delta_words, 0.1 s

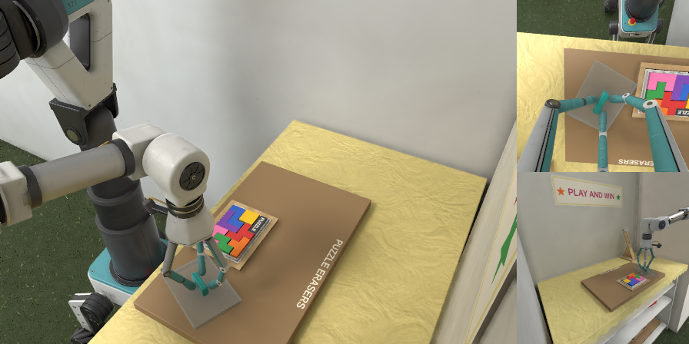R -141 740 529, 0 100 0, 83 0 55, 27, tips 0 -19 200, 18 10 200, -17 10 200. Camera 800, -3 66 75, 100 4 0

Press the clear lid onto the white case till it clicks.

R right 1 down 9 tipaway 0 close 9t500506498i492495498m508495498
